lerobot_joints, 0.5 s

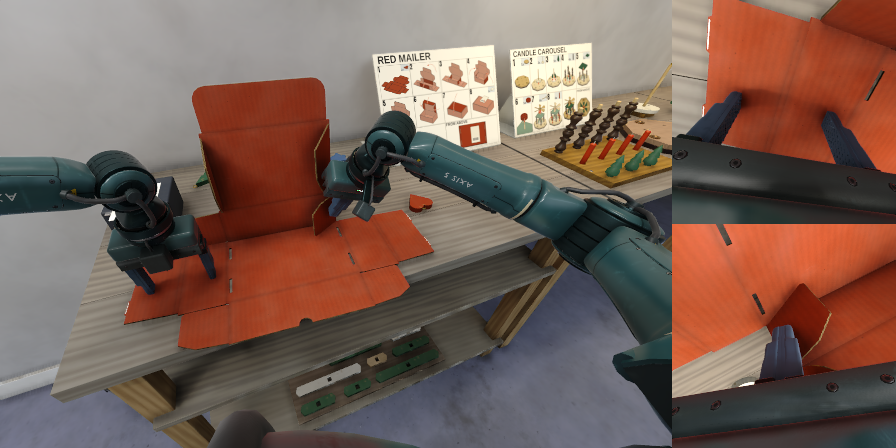R joints 67 42 -61 100 -113 76 -124, 557 -151 57, 42 29 -86, 1 95 32, 0. L joints 109 31 -121 97 -80 66 -116, 494 147 15, 10 1 -100, 6 -100 0, 89. Torso joints 270. Base. Camera 108 -24 408, 74 -21 -64, -28 -96 0
{"right_j1.pos": 67.1, "right_j2.pos": 42.2, "right_j3.pos": -60.8, "right_j4.pos": 99.8, "right_j5.pos": -113.3, "right_j6.pos": 76.4, "right_j7.pos": -124.3, "right_grip.pos": 0, "left_j1.pos": 109.5, "left_j2.pos": 31.1, "left_j3.pos": -121.1, "left_j4.pos": 96.7, "left_j5.pos": -79.9, "left_j6.pos": 65.8, "left_j7.pos": -116.2, "left_grip.pos": 81, "t1.pos": 270.0, "forward.pos": 0.0, "left.pos": 0.0, "turn_left.pos": 0.0}

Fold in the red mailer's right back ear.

{"right_j1.pos": 66.0, "right_j2.pos": 37.4, "right_j3.pos": -63.4, "right_j4.pos": 98.7, "right_j5.pos": -122.0, "right_j6.pos": 72.2, "right_j7.pos": -119.7, "right_grip.pos": 0, "left_j1.pos": 107.8, "left_j2.pos": 30.3, "left_j3.pos": -122.0, "left_j4.pos": 96.3, "left_j5.pos": -81.0, "left_j6.pos": 64.2, "left_j7.pos": -115.4, "left_grip.pos": 81, "t1.pos": 268.8, "forward.pos": -0.1, "left.pos": 0.0, "turn_left.pos": 0.0}
